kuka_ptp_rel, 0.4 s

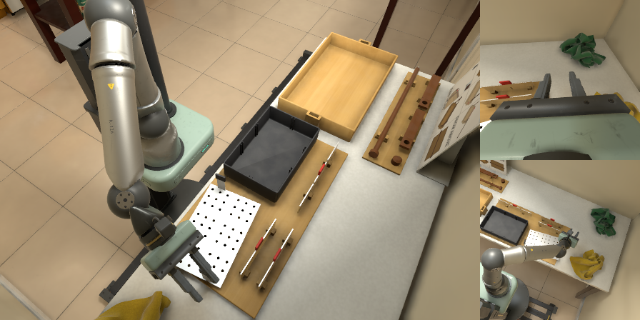R joints 28 4 -20 120 -92 -32 -115, 492 -315 187, 85 -16 -50, -11 -99 12, 36. Torso joints 420. Base. Camera 637 -407 851, -31 47 -83, 84 55 0

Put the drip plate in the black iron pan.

PTP_REL {A1 3.50, A2 0.13, A3 -3.16, A4 3.34, A5 -14.03, A6 -15.04, A7 3.14}
